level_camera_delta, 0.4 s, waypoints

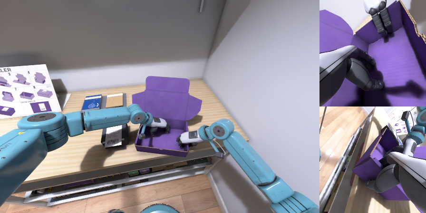R 132 570 277, 2 99 14, -99 0 16, 10, tips 15 35 123, 21 59 124, 4 60 124. L 0 579 353, 0 100 1, -94 0 -35, 50, tips 16 -14 125, 21 -80 125, 4 -79 125. Base. Head 0 46. Camera 1397, 0 72 70, 100 0 0

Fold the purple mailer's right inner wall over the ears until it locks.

R505490535531500496499t500500500i500499500m500500500 L498508498500500499501t502500501i501499500m500500500 B500501500 E501501
